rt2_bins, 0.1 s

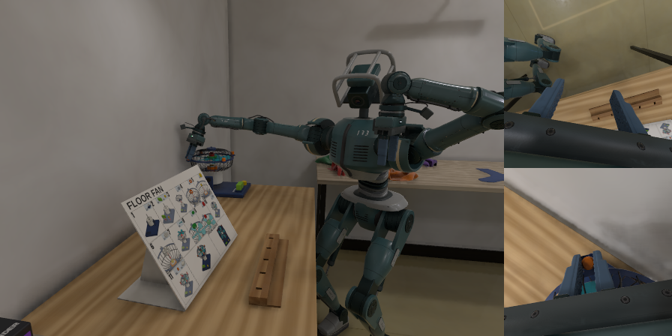R 524 -666 204, 44 -4 -90, -7 -100 1, 17. L 368 301 330, 1 -1 -100, 99 16 0, 68. Base. Camera 1194 739 507, -59 -77 -23, -79 61 0

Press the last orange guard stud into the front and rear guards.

0 128 128 128 128 128 128 255 128 128 128 128 128 128 97 128 128 128
